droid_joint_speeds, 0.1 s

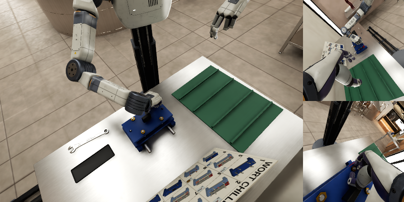R joints 47 27 -55 80 88 -98 -95, 474 -115 85, 0 0 -100, -74 67 0, 12, tips 17 27 107, 17 66 108, 6 44 74, -10 40 66, -22 39 59. L joints 107 83 -95 129 114 -64 -25, 388 242 347, 0 0 -100, -37 93 0, 70, tips 15 -5 125, 24 -89 125, 6 -89 125, -10 -40 66, -22 -40 59. Torso joints 839. Base. Camera 898 -171 745, -57 9 -82, 29 95 -10

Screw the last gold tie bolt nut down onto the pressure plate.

[-0.03, 0.02, 0.03, 0.05, -0.01, 0.06, 0.07, 0.94, 0.000, 0.000, 0.000, 0.000, 0.000, 0.000, 0.000, 0.000, 0.000, 0.000, 0.000, 0.000, 0.000, 0.000, 0.000, 0.01, -0.01, 0.00, 0.02, -0.01, 0.00, 0.03, 0.27, 0.000, 0.000, 0.000, 0.000, 0.000, 0.000, 0.000, 0.000, 0.000, 0.000, 0.000, 0.000, 0.000, 0.000, 0.000, 0.000, 0.000, 0.000, 0.00]
